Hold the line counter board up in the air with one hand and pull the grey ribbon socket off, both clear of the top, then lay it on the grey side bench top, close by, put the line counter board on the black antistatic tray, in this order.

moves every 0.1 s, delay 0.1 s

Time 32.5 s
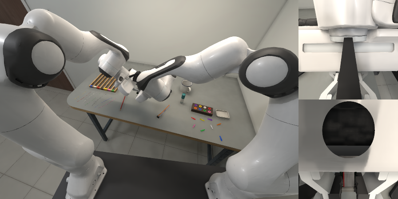C547 R484644397436574523534500594029e582548323 L486634396576560473466500406016e424533316

R521499493 L494499502
R526497494499500499500 L494503502
R529497502498500496500 L495512503500502501500
R527497511497500494500 L495521503500503502500
R526497522497500492500 L496529503500504502500
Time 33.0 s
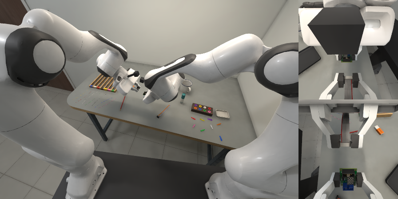C547 R496644395438575523534500594029e588544319 L483635398575560472464501407016e424533318

R526497530496500490500 L498533502501504501500
R525499534496501488500 L500536502501504501500
R524500535496501488500 L501535500501504502500
R523503535496501489500 L504533497501504502500
R523506536497501489500 L507533496501504502500
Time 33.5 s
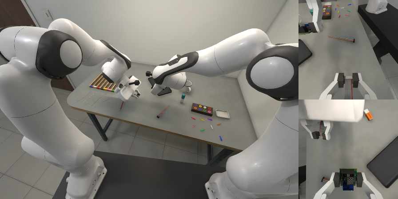C547 R510643411454587516535501594029e585543318 L482653399571562466457500410016e428539331

R520508535497500489500 L511532494501504502500
R518510535496501489500 L514529492501504502500
R518514534496501489500 L516525490501504502500
R516518533497501489500 L516521490501503501500
R512522532497501489500 L513516492501502501500
